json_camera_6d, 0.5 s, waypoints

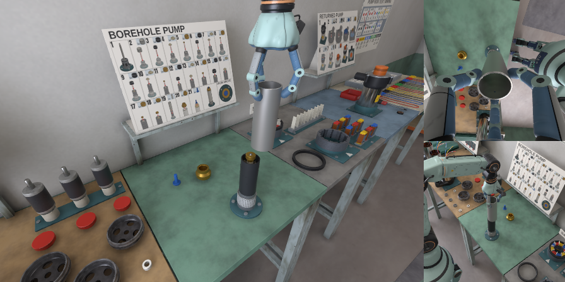R 124 -113 458, 4 83 56, 21 54 -82, 51, tips 0 -34 146, 31 17 147, -28 17 146. Base. Camera 1336, -3 -84 -55
{"arm": {"position": [0.124, -0.113, 0.458], "rotation": [0.977, -0.151, 0.151, 0.209, 0.537, -0.817], "gripper": 0.051, "thumb": [0.000, -0.034, 0.146], "index": [0.031, 0.017, 0.147], "middle": [-0.028, 0.017, 0.146]}, "base": [0.000, 0.000, 0.000]}

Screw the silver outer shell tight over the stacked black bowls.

{"arm": {"position": [0.098, -0.109, 0.453], "rotation": [0.943, -0.210, 0.258, 0.331, 0.515, -0.791], "gripper": 0.036, "thumb": [0.000, -0.014, 0.140], "index": [0.007, 0.004, 0.137], "middle": [-0.007, 0.004, 0.137]}, "base": [0.000, -0.001, -0.001]}
